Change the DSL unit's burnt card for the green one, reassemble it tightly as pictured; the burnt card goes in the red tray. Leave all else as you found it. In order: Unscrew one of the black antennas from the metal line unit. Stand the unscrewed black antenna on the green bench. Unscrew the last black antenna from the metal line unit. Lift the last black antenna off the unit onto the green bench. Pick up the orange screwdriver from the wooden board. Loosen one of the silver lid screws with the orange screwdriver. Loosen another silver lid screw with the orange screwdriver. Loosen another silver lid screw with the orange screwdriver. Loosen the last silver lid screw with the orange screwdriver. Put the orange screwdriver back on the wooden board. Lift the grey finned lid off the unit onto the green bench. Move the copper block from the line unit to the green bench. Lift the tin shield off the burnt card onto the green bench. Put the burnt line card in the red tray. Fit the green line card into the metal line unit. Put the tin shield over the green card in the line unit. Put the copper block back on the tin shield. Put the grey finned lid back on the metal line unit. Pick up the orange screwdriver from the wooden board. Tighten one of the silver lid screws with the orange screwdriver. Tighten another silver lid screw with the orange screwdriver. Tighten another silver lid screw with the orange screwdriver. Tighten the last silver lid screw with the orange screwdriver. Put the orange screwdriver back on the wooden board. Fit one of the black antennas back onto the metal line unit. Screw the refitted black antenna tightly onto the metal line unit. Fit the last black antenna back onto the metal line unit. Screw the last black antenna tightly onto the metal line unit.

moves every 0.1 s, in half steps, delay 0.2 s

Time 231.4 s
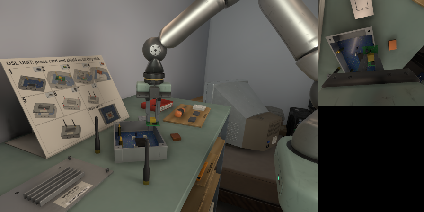C516 R496562418501600500599500513019e571450422

R485528484500494503500
R496514496
R500504500500500500500
hold
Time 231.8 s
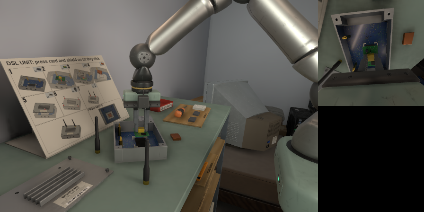C516 R489568410500600500598500521019e562455420

hold
hold
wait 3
R500522500
R499542501
